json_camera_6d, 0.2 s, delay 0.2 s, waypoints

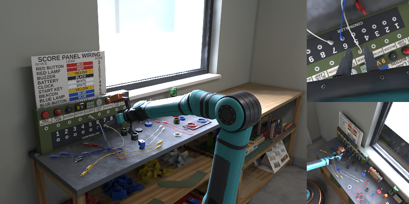R -229 113 1453, -79 31 53, -54 5 -84, 25. Camera 1508, 1 -96 -28
{"arm": {"position": [-0.229, 0.113, 1.453], "rotation": [0.290, 0.949, -0.126, -0.545, 0.055, -0.837], "gripper": 0.025}}

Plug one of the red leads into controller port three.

{"arm": {"position": [-0.296, 0.129, 1.448], "rotation": [0.521, 0.852, 0.041, -0.342, 0.253, -0.905], "gripper": 0.025}}
